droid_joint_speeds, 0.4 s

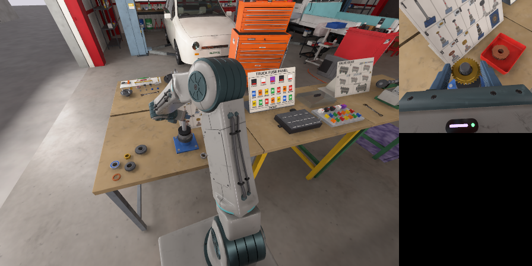R joints 5 27 24 108 -82 52 -63, 645 -5 226, 55 -53 -64, -70 -72 0, 57. Torso joints 547. Camera 1 123 723, 68 -23 -69, -33 -95 0

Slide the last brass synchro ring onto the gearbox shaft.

[-0.10, 0.27, -0.13, 0.10, -0.36, -0.04, 0.47, 0.59, 0.000]
